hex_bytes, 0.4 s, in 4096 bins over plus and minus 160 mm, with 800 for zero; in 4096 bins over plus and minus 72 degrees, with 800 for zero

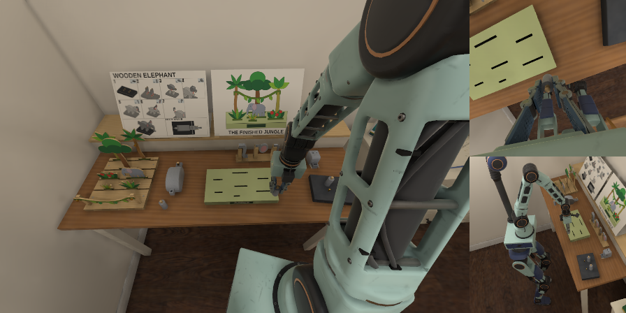R 161 605 331, -2 100 1, 99 2 -10, 22. Base. Camera 746, 0 78 63, 100 0 0

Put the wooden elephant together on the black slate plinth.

8EDD5E8117F38037FFEEF800800800
